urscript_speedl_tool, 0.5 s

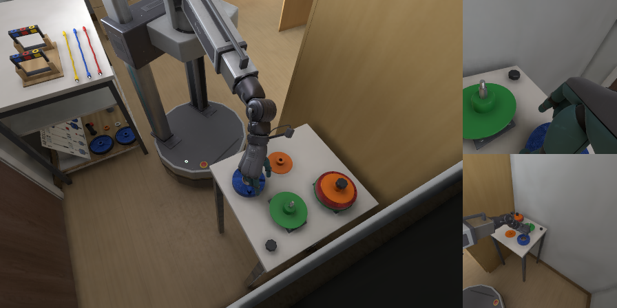R 111 684 329, 32 93 -20, -53 -1 -85, 36, tips 15 8 122, 15 84 123, 7 34 81, -8 30 74, -18 31 67. Base. Camera 1528, 2 84 54, 100 -2 0

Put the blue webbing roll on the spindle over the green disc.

speedl(in_tool([-0.092, -0.018, -0.011, -0.02, -0.06, 0.06]), a=5)
rq_move(164)
set_thumb([0.000, 0.005, 0.000])
set_index([0.000, 0.000, 0.000])
set_middle([0.000, 0.003, 0.008])
set_ring([-0.001, 0.002, 0.008])
set_little([-0.001, 0.002, 0.004])
set_base([0.000, 0.000, 0.000])
